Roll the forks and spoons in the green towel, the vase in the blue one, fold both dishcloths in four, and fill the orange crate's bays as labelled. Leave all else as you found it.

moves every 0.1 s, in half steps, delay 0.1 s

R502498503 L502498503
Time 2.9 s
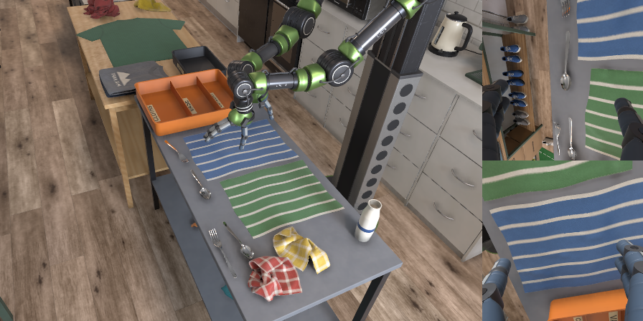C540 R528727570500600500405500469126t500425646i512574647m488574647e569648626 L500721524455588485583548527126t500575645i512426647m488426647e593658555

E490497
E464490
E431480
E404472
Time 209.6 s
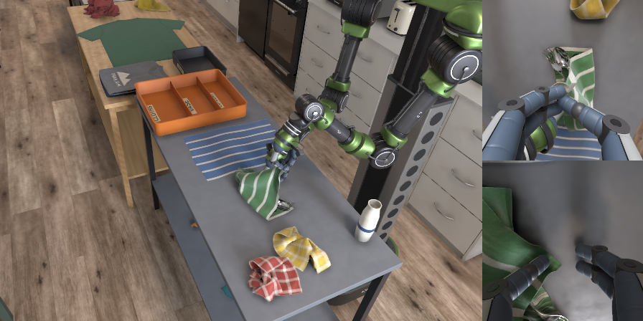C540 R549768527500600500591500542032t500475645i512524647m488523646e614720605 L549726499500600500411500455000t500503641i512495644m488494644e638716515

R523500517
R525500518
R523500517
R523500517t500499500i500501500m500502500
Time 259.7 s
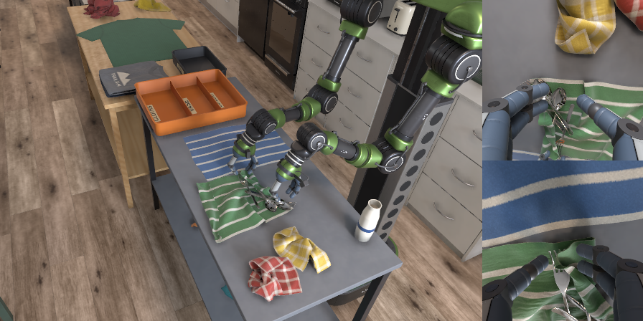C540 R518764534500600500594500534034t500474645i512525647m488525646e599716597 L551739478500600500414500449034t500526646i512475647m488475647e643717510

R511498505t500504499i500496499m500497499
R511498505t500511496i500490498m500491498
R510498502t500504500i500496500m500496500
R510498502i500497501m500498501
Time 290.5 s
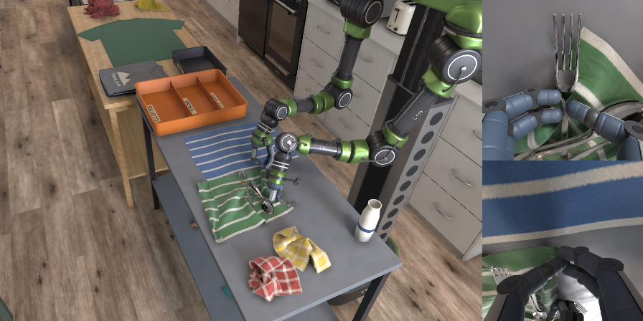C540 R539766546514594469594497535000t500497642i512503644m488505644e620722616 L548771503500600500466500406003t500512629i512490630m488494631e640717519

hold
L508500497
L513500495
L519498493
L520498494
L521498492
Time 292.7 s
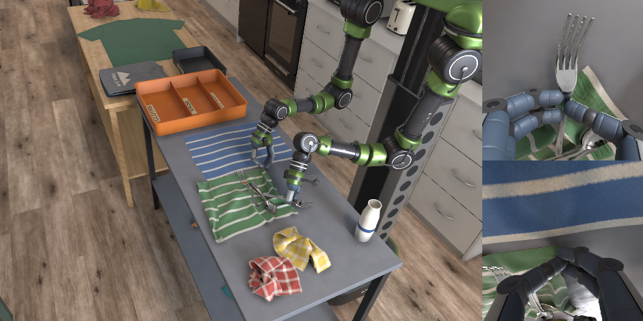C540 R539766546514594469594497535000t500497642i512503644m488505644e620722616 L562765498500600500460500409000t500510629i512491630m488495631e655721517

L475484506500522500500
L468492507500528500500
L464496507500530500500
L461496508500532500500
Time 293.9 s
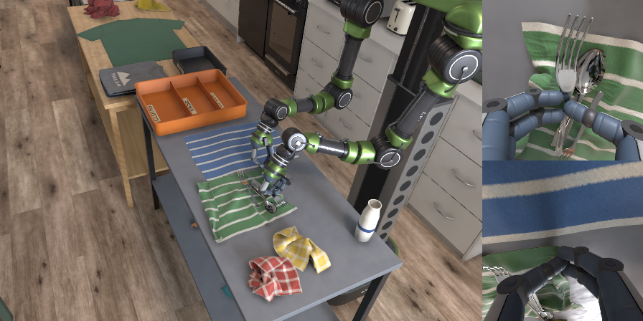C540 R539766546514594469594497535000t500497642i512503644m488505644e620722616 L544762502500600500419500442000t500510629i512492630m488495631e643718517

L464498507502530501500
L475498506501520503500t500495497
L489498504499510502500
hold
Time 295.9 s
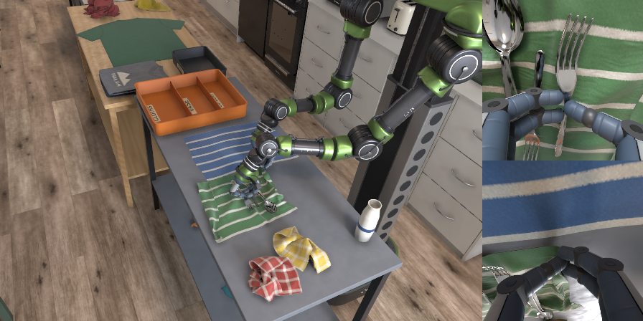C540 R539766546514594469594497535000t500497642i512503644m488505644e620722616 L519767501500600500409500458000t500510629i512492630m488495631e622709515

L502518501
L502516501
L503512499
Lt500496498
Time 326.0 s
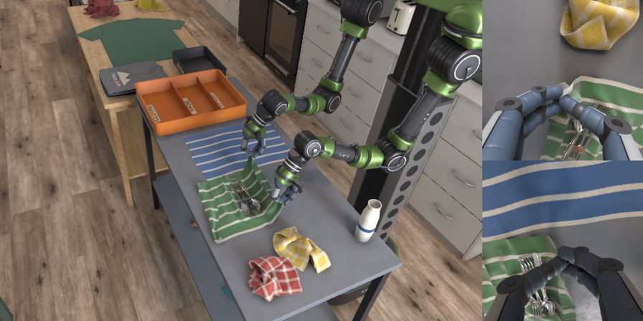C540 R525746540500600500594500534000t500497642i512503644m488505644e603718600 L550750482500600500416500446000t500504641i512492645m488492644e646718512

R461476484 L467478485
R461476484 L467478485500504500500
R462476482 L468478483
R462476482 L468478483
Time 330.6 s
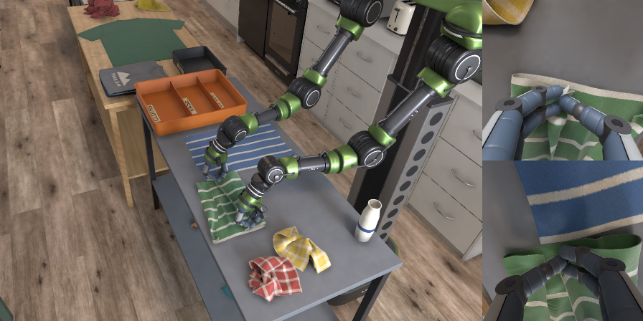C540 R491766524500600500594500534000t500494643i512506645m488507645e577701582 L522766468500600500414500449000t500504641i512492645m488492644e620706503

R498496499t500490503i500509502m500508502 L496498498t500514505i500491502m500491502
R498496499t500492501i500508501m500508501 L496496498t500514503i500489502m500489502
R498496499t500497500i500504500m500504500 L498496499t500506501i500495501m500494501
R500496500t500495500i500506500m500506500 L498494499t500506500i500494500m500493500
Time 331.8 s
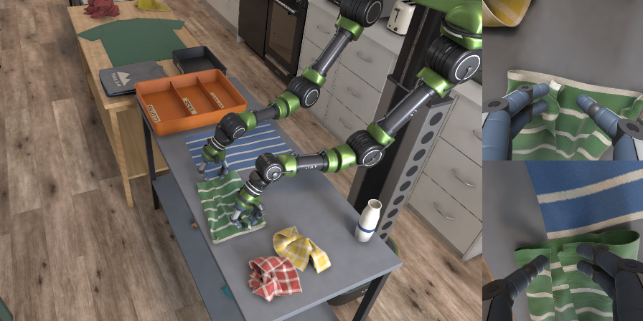C540 R489762523500600500594500534035t500473646i512525647m488525647e575699582 L519762467500600500414500448034t500526646i512475647m488475647e618705502

R490474493 L481474493
R487472490 L477472492m500499500
R487470490 L474472490
R488470488 L472470489
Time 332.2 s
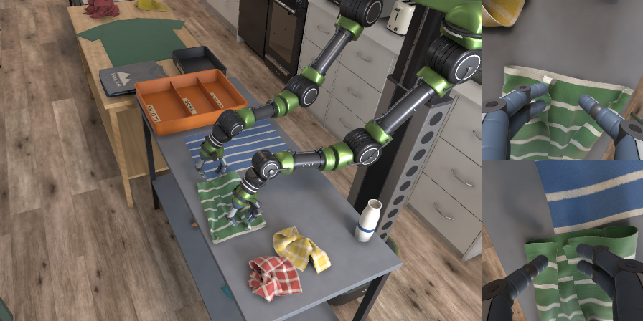C540 R487757522500600500594500534035t500473646i512525647m488525647e573698580 L516758465500600500414500448040t500529646i512473647m488472647e615702501

R488470488 L474470490
R493480492 L483478494
hold
hold
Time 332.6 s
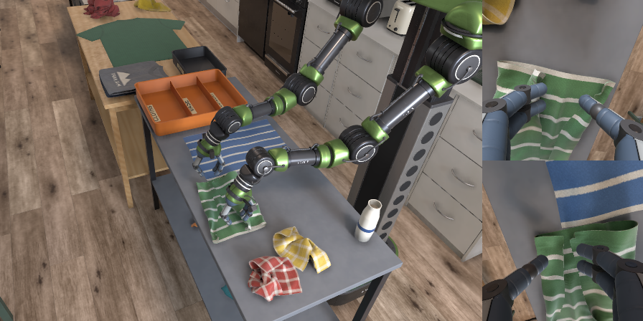C540 R485753520500600500594500534035t500473646i512525647m488525647e571695578 L511753463500600500414500448040t500529646i512473647m488472647e610698499

hold
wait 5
R502496501
Re495502497 Le495502497
Re495512497 L504496502e495510497
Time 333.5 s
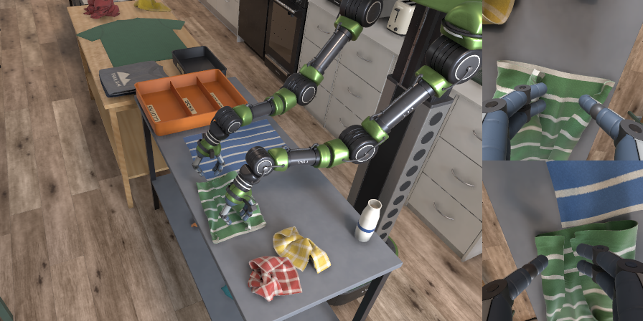C540 R485753520500600500594500534035t500473646i512525647m488525647e571694578 L511753463500600500414500448040t500529646i512473647m488472647e610698499

Re495522497 Le495520497
Re495528497 Le492528498
Re495534497 Le490534498
Re493538497 Le490536498
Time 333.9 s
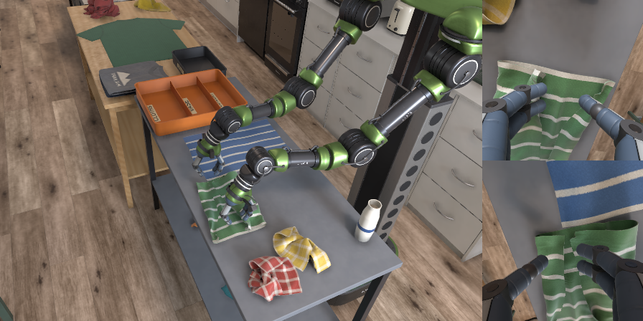C540 R485753520500600500594500534035t500473646i512525647m488525647e571698578 L511753463500600500414500448040t500529646i512473647m488472647e610701499

Re493540497 Le489538495
Re491540496 Le488536497
Re492536494 Le488534497
Re492532494 Le488530497
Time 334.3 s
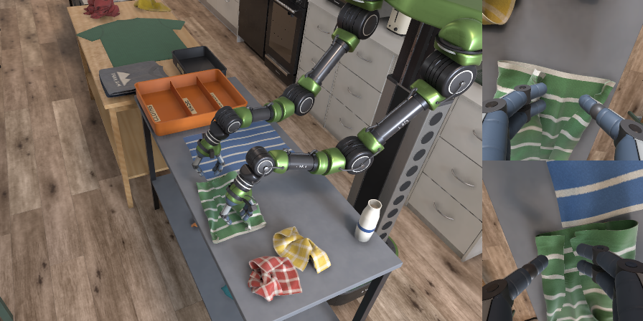C540 R485753520500600500594500534035t500473646i512525647m488525647e570706578 L511753463500600500414500448040t500529646i512473647m488472647e609709499

Re492526494 L501498503e488524497
Re493520497 Le488518497
R501500503 L501500503
R501500503
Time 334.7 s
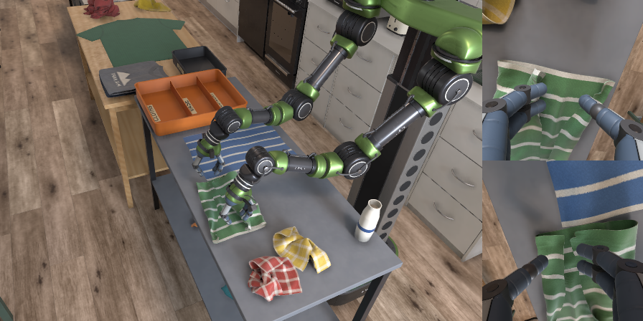C540 R485753520500600500594500534035t500473646i512525647m488525647e570712577 L511753464500600500414500448040t500529646i512473647m488472647e608715498

hold
R502498501
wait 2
R495504496499500502500t500496500i500504500m500505500 L487504494t500495500i500505500m500505500
R489510490498500504500t500487500i500513500m500513500 L475510488499500502500
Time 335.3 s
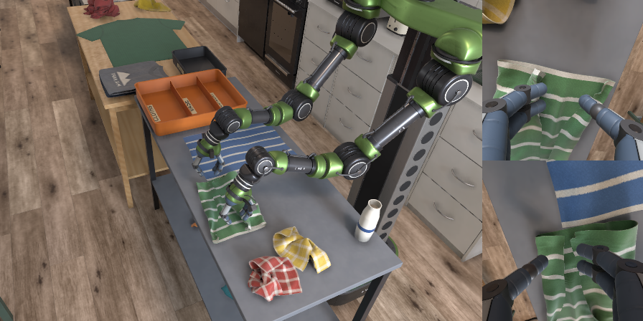C540 R485753520500600500594500534035t500473646i512525647m488525647e570712577 L511753464500600500414500448040t500529646i512473647m488472647e608715498

R484516486498500504500t500487500i500514500m500514500 L464514483498500504500t500495500i500505500m500505500
R483516483498500504500 L462516482497500505500t500495500i500505500m500505500
R483516483498500504500 L462516482t500496499i500503499m500503499
R483514483497502505500 L461514484497500505500t500488496i500509497m500509497
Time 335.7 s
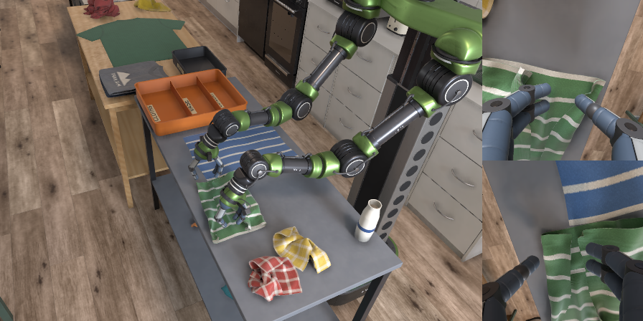C540 R482756517498600499594502534060t500461646i512538647m488538647e568710576 L506756461498600499414498449029t500523646i512478647m488478647e604711497

R483514485497502505500 L463512485t500496499i500503499m500503499
R483516485497500505500 L463514485497500505500t500490497i500508498m500508498
R484516488 L467514485t500501501i500499501m500499501
R485516489498500504500 L470516488498500504500t500505502i500497502m500497502
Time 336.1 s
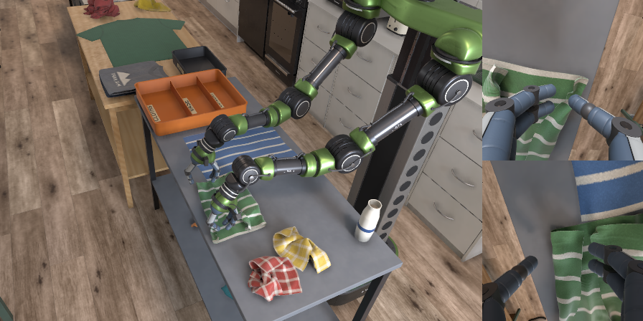C540 R478759514496600498594505533063t500460646i512540647m488539647e566707574 L498759458496600498414496449014t500515643i512484645m488484645e598704495

R491518491 L478518490498500504500
R494518495 L487520494i500497501
R498518499499502502500 L496522498
R502518501 L500520500
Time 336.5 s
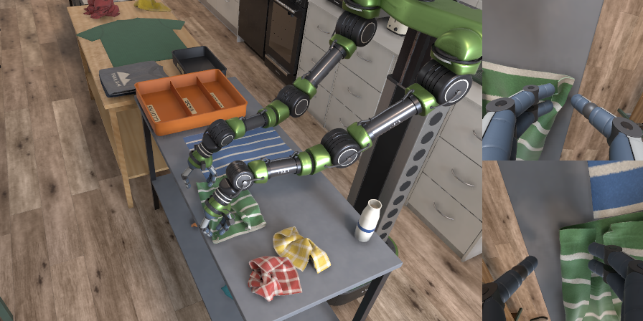C540 R476762512494600498594506533063t500460646i512540647m488539647e565704573 L493763456494600497414494449021t500519645i512482647m488481647e594697493

R504516502 L504518502
R504514502 L504512502
R503510503 L505510503
R502508501 L505508503
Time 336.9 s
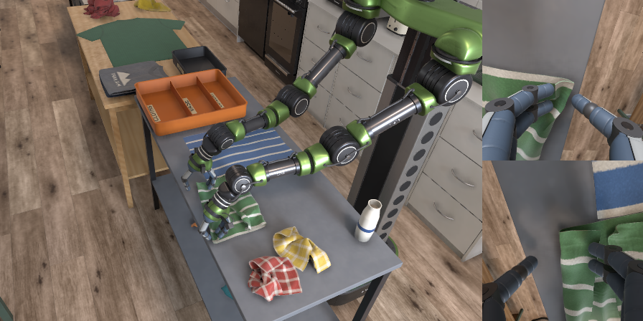C540 R476765512494600498594507533063t500460646i512540647m488539647e565704572 L493766455494600497414494449022t500520645i512481647m488481647e592695493

R502506501 L505508503e492490498
R502506501 L505508503
hold
hold
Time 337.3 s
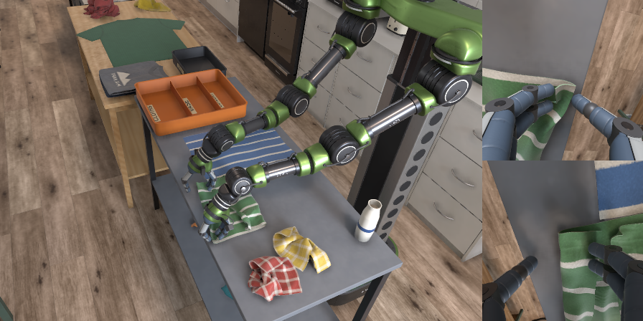C540 R476767512494600497594507533063t500460646i512540647m488539647e564704572 L493768455494600497414494449022t500520645i512481646m488481647e592694493

hold
R499500502 L504502502
Rt500506499i500496499m500496499 Li500499501
R497500501t500503500i500496500m500497500 Lm500499500
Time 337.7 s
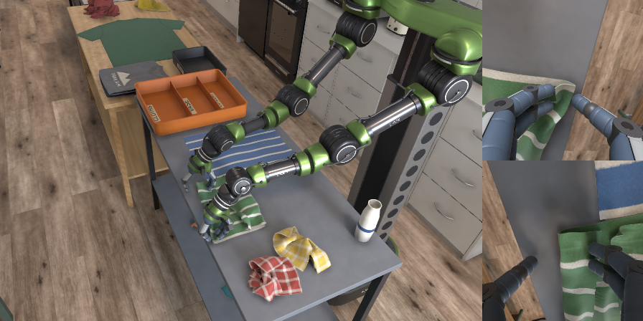C540 R476767512494600498594507533063t500460646i512540647m488540647e564704572 L493768455494600497414494449022t500520645i512482646m488481647e592694492

R496500498t500506499i500495500m500495500 L505502503i500498501
R496500498t500514497i500488499m500488499
R496500498t500504500i500495500m500495500
R496500500t500502500
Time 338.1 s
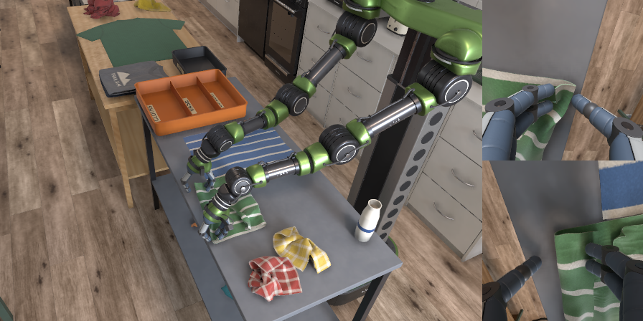C540 R475767511494600497594507532050t500468645i512534646m488534646e563702571 L493768455494600497414494449022t500520645i512481646m488481646e591693492

R496498500t500506499i500494499m500494499
R496500500t500502500i500498500m500498500 Li500498501
R496500498t500508499i500493499m500493499
Rt500499501i500500501m500500501
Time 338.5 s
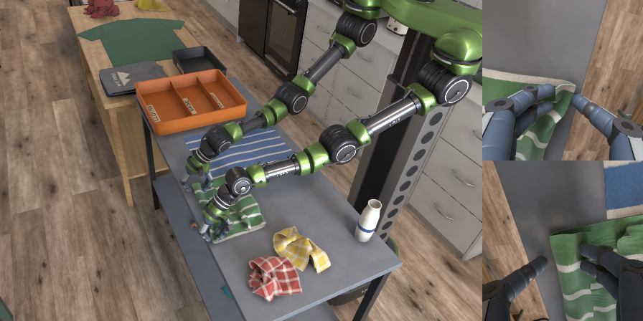C540 R474768511494600498594507533037t500474644i512528646m488528646e562700571 L493768455494600497414493449022t500520645i512481646m488481646e591693492

R498500499t500507499i500494499m500494499
R498498499t500498502i500498501m500498501
R496498498t500503500i500497500m500497500 Li500497501
R496498498t500511497i500491498m500491498
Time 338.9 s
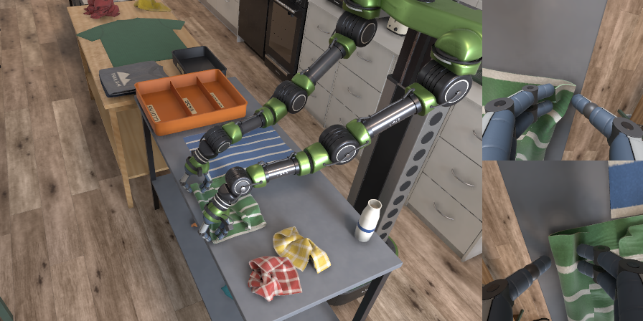C540 R473768511494600498594507533030t500478644i512525646m488525646e561698570 L493768455494600497414493449022t500520645i512481646m488481646e591693492

R497500501t500502500i500499500m500499500
R499500502t500509497i500492498m500492498 Lm500499501
Rt500493502i500502501m500503501 Li500497502
Ri500502502m500503502
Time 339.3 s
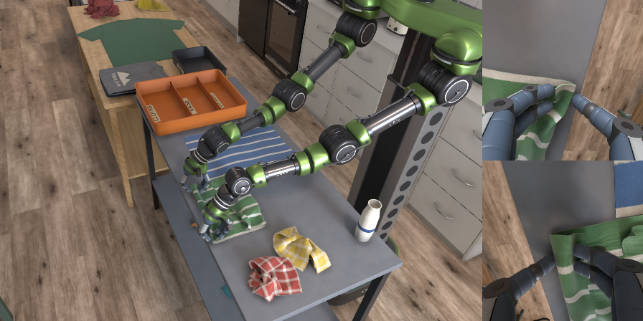C540 R472768510494600497594507533021t500482644i512521645m488520645e560696569 L493768455494600497414493449022t500520645i512481646m488481646e591693492

Ri500504502m500504502
hold
hold
R504500502499500502500i500501500 Li500500501m500501500
R502500501t500505499i500496499m500496499 Lt500495499i500504499m500505499
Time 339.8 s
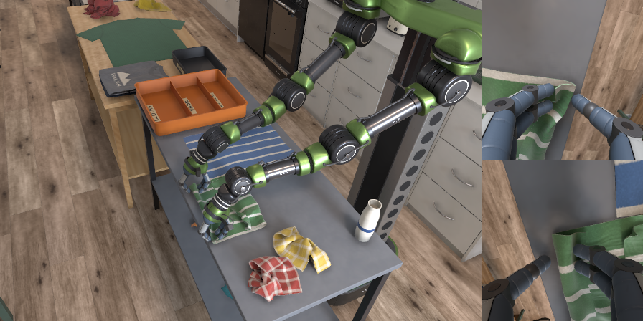C540 R472768510494600497594507533028t500477645i512521646m488522646e559696569 L493768455494600497414493449022t500520645i512481647m488481647e591693492

R502500501498500504500t500503500i500497500m500497500 Lt500497500i500503500m500503500
R499500502t500504499i500497499m500497499 Lt500491497i500507498m500507498
R499500502498500504500t500511496i500491497m500491497 Lt500483493i500514495m500514495
R497500501498500504500t500503501i500497501m500496501 Lt500476488i500519492m500520492
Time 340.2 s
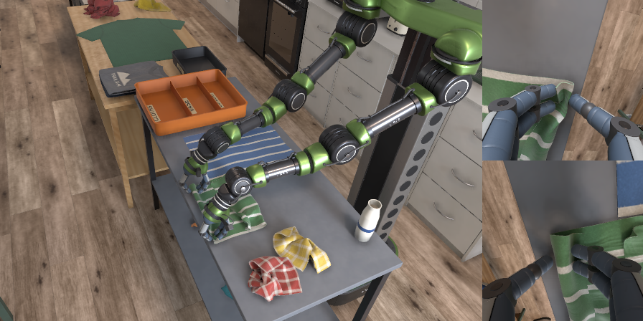C540 R471768510492600497594508532022t500480645i512519646m488519646e560697569 L493768456494600497414494449014t500516645i512485646m488485646e591693492

Rt500501502 Li500516493
R499496502498500504500t500500503i500499502m500499502 Lt500486493i500513495m500513495
R501498503498500504500t500501500i500500501m500500501
R501500503498500504500t500512495i500491497m500491497 Lt500486493i500514495
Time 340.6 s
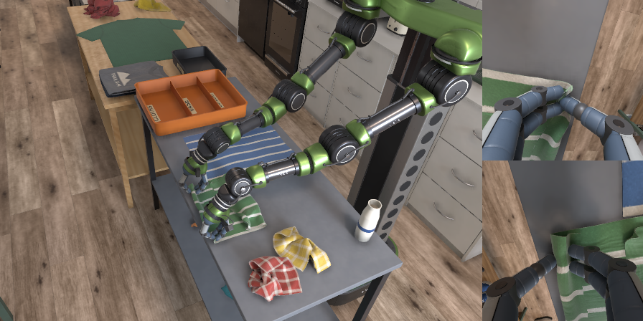C540 R470768510491599496594510532014t500484646i512515646m488515647e560697570 L493769455494600497414494449000t500505640i512493643m488494643e592694493

R500502500498500504500t500521489i500484493m500483493 Lt500485492i500514494m500513494
Rt500524487i500480491m500480491
R500498500497500503500t500516491i500486494 Lt500484492
hold
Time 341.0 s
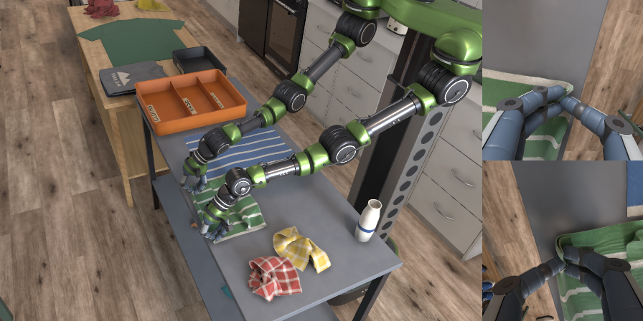C540 R470768509489599495594512532000t500495641i512507644m488507644e561698570 L493769455494600497414494449000t500506641i512493644m488495644e592694493

R501498503 Li500514494
R501498503499500502500 Lt500484491i500515493m500514493
hold
hold
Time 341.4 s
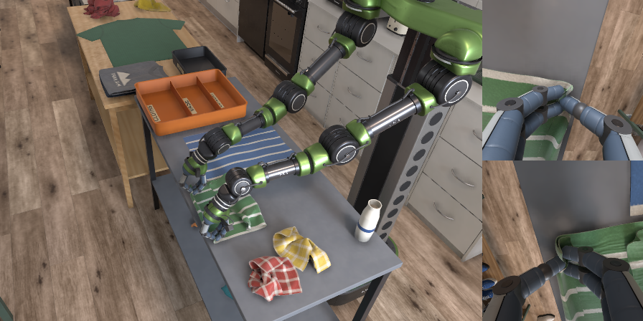C540 R469768509488599494594514532000t500495641i512507644m488507644e561698570 L493769455494600497414494449000t500505641i512493644m488494644e592694493

hold
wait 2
R503486503 L507486503
R505476504501500498500 L509474504
R505468504i500487494 L509466504
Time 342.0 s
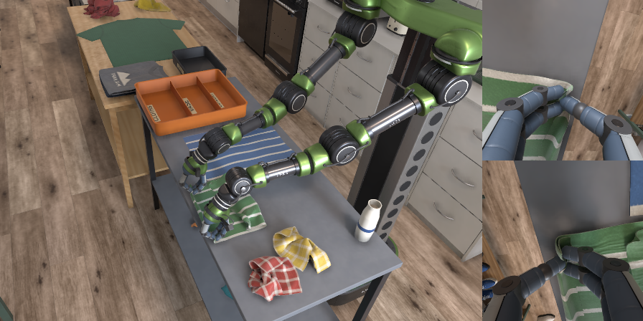C540 R469767509488599494594514532000t500495641i512507644m488507644e561699570 L493768456494600497414494449000t500505641i512493644m488494644e592694493

R505464504 L512464503
R505464504501500498500 L512462503
R505464504 L514462504
R506460507502500496500 L514460504
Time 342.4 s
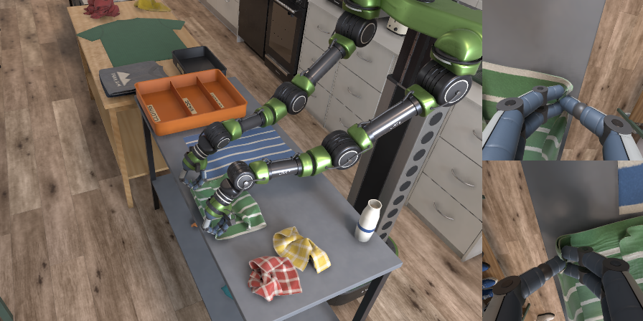C540 R470761509489599494594513532000t500495641i512507644m488507644e562700571 L494762456494600497414493449000t500505641i512493644m488495644e595700494

R509458509 L515460505
R513456510502500496500 L515456505501500498500
R515456511503500495500t500515492 L517454506
R515454511503500495500 L517454506
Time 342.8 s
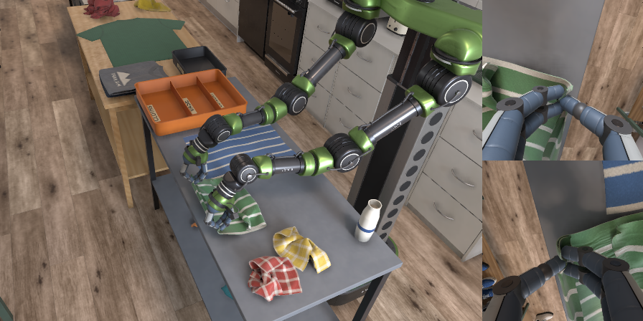C540 R471754510491599495594510532000t500495641i512507644m488507644e562701572 L496755457494600498414494449000t500505641i512493644m488495644e597703494

R516454512503500495500 L521454507501500498500
R522456515503498495500m500486494 L524458509502500496500
R528458515503500495500 L529458513
R531460519504500495500i500486494 L533458515500500496500
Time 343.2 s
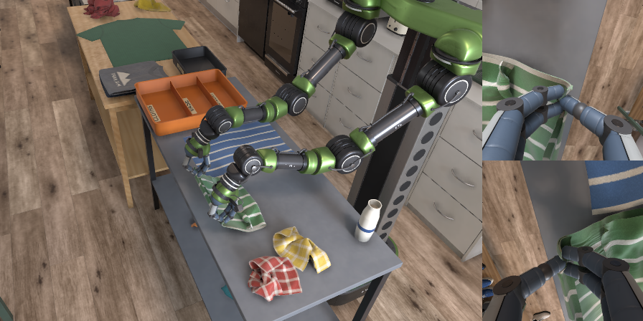C540 R474747512494600497594507533000t500495641i512507644m488507644e563703572 L500747458495600498414495449000t500505641i512493644m488495644e599705495

R534460518504500495500t500516492 L534458516501500494500
R535458519503500495500m500486493 L536460517
R535460519503500495500t500516491 L536460517503500495500
R535462519503500495500t500516491i500485493m500485493 L536462517
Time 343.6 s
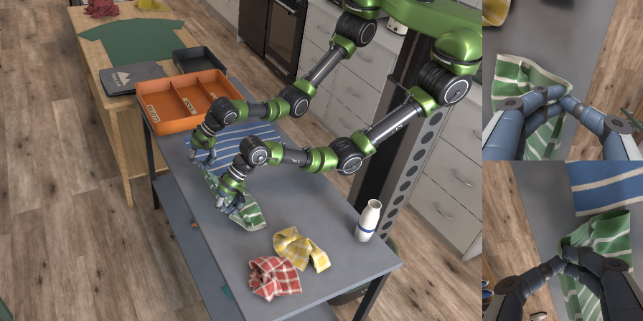C540 R480740515497600498594503533000t500495641i512507644m488507644e565706573 L506740461498600499414498449000t500505641i512493644m488495644e601708496

R535464519503500495500 L536464517502500496500
R537468519 L538468518
R539472520 L538472518
R539476520 L540476518501500498500
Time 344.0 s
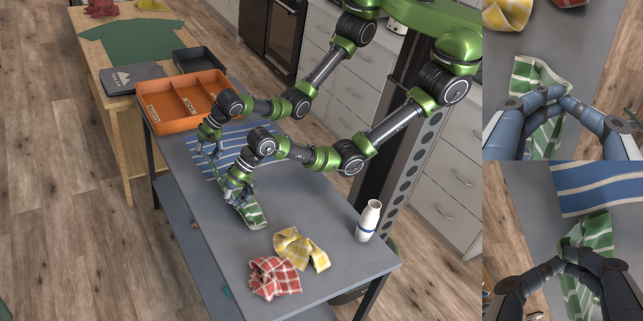C540 R486734518499600499594501533000t500495641i512507644m488507645e567708574 L512734464499600500414499449000t500505641i512493644m488495644e603711497

R541478521t500517491 L542478519
R541480521 L542478519
R541480521 L542480519
R541480521 L541480517
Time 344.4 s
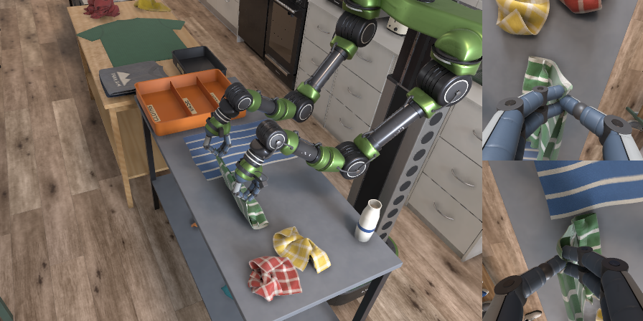C540 R493730521500600499594501533000t500495642i512507645m488507645e571713576 L519730467500600500414500449000t500505641i512493644m488495644e607715499

R539480520m500484492 L541480517
R539480520 L540480518
R537480519 L538480518
R528486515 L527488513
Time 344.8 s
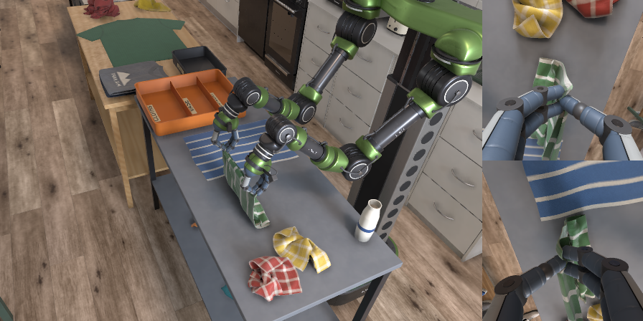C540 R500727525499600499594501533000t500495642i512507645m488507645e574716577 L526727470500600500414500449000t500505641i512493644m488495644e610718500

hold
L505498503
hold
hold
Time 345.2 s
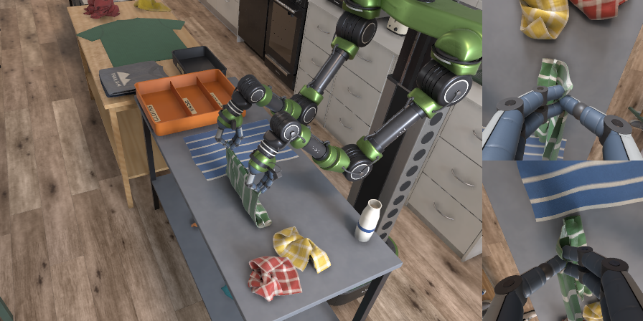C540 R503725526500600499594500533000t500495642i512507645m488507645e575718578 L528725471500600500414500449000t500505641i512493644m488495644e611719501

hold
R514500509 L515500505
R527504513 L530502512
R538506518 L538504518
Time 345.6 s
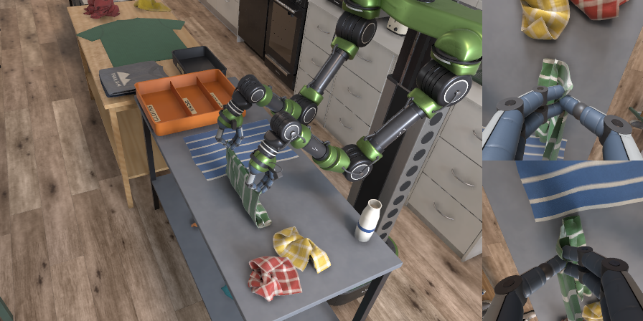C540 R504726526500600500594500533000t500495642i512507645m488507645e575718578 L529726472500600500414500449000t500505641i512493644m488495644e611720501

R540506518 L540506518
R539506520 L540506518
R538508518 L538508518
R536510517 L536510517
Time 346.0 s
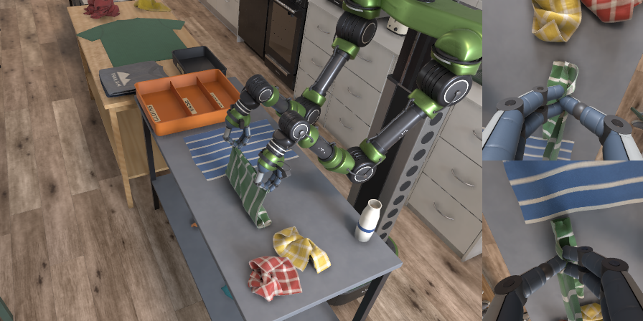C540 R511727529500600499594501533000t500495642i512507645m488507645e580722581 L536727475500600500414500449000t500505641i512493644m488495644e616723503

R536512517 L536510517
R534512518 L536512517
R534512518 L534512516
R532516517 L534516516
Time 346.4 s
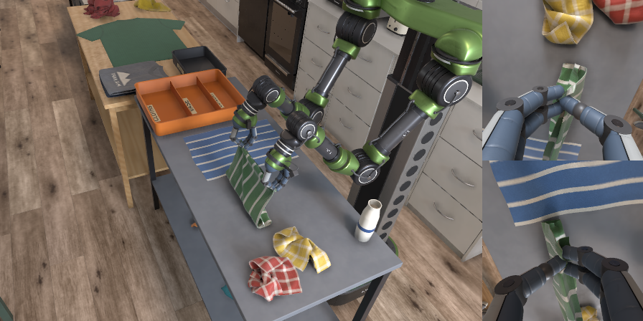C540 R517729532500600499594501533000t500495642i512507645m488507645e584726583 L542729478500600500414500449000t500505641i512493644m488495644e621727505

R532518517 L533518515
R534522518 L533522515
R534526516 L533526515
R534530516 L534530516
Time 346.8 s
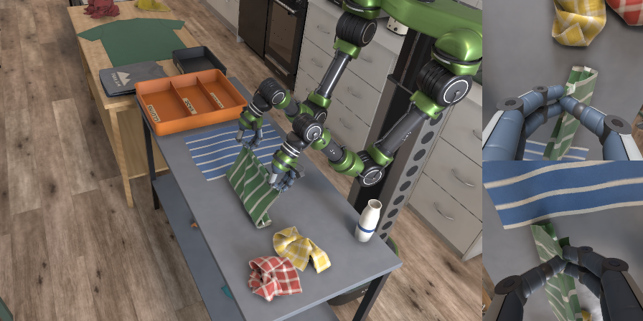C540 R522733535500600499594501533000t500495642i512507645m488507645e589729587 L548733480500600500414500449000t500505641i512493644m488495644e627731507

R534534518 L534532516
R534534518 L534534516
R532534517 L534534516
R532536517 L533536515
